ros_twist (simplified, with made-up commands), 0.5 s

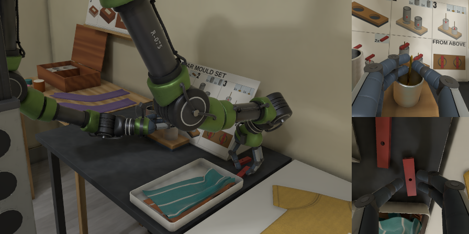R 570 -248 826, 0 -1 -100, 17 -99 1, 23, tips 0 -20 145, 12 19 147, -12 20 147. L 530 69 899, 99 -13 -1, -13 -99 3, 4, tips 0 11 146, 12 -9 147, -12 -10 147. Base. Camera -279 -756 1394, 66 65 -39, 71 -70 5

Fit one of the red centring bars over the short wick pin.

right_twist: {linear: {x: 0.000, y: -0.001, z: -0.004}, angular: {x: 0.00, y: 0.00, z: 0.00}}
right_gripper: {position: 0.000}
right_thumb: {thumb_x: 0.000, thumb_y: 0.013, thumb_z: -0.003}
right_index: {index_x: 0.000, index_y: -0.014, index_z: -0.003}
right_middle: {middle_x: 0.000, middle_y: -0.012, middle_z: -0.003}
left_twist: {linear: {x: -0.113, y: 0.000, z: 0.036}, angular: {x: 0.00, y: 0.00, z: 0.00}}
left_gripper: {position: 0.034}
left_thumb: {thumb_x: 0.000, thumb_y: 0.030, thumb_z: -0.001}
left_index: {index_x: 0.000, index_y: -0.031, index_z: -0.001}
left_middle: {middle_x: 0.000, middle_y: -0.027, middle_z: 0.000}
cmd_vel: {linear: {x: 0.000, y: 0.000}, angular: {z: 0.000}}
